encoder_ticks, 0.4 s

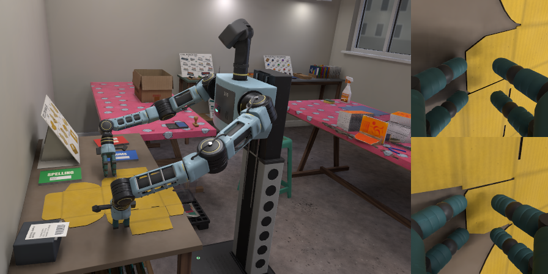R joints 52 25 -48 43 88 -77 -89, 583 -183 28, 0 59 -81, 0 81 59, 21, tips 19 -19 131, 19 18 131, -19 18 131, -19 -19 131. L joints 62 28 -74 37 -69 71 -95, 588 195 29, -1 -59 -81, -1 -81 59, 22, tips 19 19 131, 19 -19 131, -19 -19 131, -19 19 131. Torso joints 693. Base. Camera 703 1252 729, -36 -87 -34, -93 36 6
2642,2337,1503,2537,3046,1174,1032,21,19,-19,131,19,18,131,-19,18,131,-19,-19,131,2756,2365,1211,2470,1263,2858,971,22,19,19,131,19,-19,131,-19,-19,131,-19,19,131,693,0,0,2048

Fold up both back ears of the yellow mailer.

2644,2315,1499,2515,3038,1186,1028,21,19,-19,131,19,19,131,-19,19,131,-19,-19,131,2751,2345,1208,2456,1258,2845,972,22,19,19,130,19,-19,131,-19,-19,131,-19,19,131,693,0,0,2048
